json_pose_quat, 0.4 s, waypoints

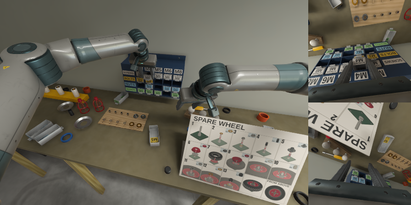R 567 -197 220, 50 2 -87, -4 100 0, 68. L 807 -24 264, 48 -15 -86, 29 96 -1, 51. Base. Head -5 40. Camera 141 -8 618, 76 -6 -65, -8 -100 0
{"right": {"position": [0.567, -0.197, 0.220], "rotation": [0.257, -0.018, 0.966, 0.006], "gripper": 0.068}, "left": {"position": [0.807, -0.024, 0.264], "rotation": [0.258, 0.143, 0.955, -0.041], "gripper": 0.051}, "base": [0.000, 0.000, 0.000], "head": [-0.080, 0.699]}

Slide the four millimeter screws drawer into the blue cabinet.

{"right": {"position": [0.567, -0.196, 0.220], "rotation": [0.257, -0.018, 0.966, 0.005]}, "left": {"rotation": [0.260, 0.149, 0.953, -0.045], "gripper": 0.066}, "head": [-0.072, 0.699]}
